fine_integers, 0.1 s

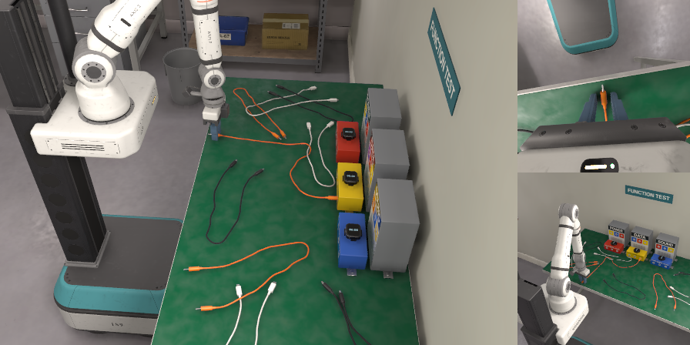R 372 76 12, 0 0 -100, 10 99 0, 25. Base. Camera 624 -1261 1090, -6 73 -68, 100 8 0
37232,7634,1207,-1624,-31366,69,2515,0,0,0

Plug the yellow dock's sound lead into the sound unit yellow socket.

37242,7640,1092,-1626,-31335,117,16,3,0,0
